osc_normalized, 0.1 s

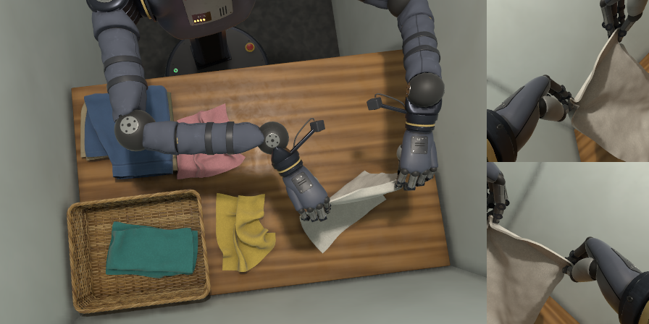R 706 105 312, 61 21 -77, 76 15 64, 0, tips 13 43 124, 22 51 126, 3 51 126, -13 47 122, -27 49 109. L 695 310 311, 52 -4 -85, -77 42 -49, 0, tips 15 -46 122, 22 -59 127, 3 -57 126, -13 -49 121, -28 -50 110. Base. Camera 615 -68 1169, -9 3 -100, 31 95 0

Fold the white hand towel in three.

[-0.056, -0.004, -0.052, -0.012, 0.017, -0.001, 1.00, 0.000, 0.000, 0.000, 0.000, 0.000, 0.000, 0.000, 0.000, 0.000, 0.000, 0.000, 0.000, 0.000, 0.000, 0.000, -0.055, -0.003, -0.054, 0.009, 0.022, -0.006, 1.00, 0.000, 0.000, 0.000, 0.000, 0.000, 0.000, 0.000, 0.000, 0.000, 0.000, 0.000, 0.000, 0.000, 0.000, 0.000, 0.000, 0.000, 0.000]
